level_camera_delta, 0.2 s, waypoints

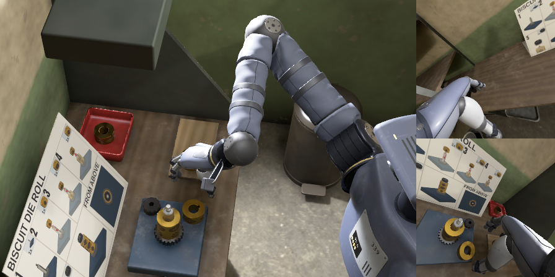R 9 1352 925, 0 100 0, -85 0 53, 79, tips 15 0 125, 24 94 126, 6 94 126, -10 41 64, -22 40 58. L 77 1247 391, 0 100 0, 97 0 24, 96, tips 15 12 123, 21 -106 124, 4 -106 125, -13 -107 122, -28 -104 102. Base. Camera 1520, 3 79 62, 100 -3 0

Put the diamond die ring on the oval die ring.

R502542501500499499501t500500500i500499500m500500500r500500501l501500502 L499501498 B500500500
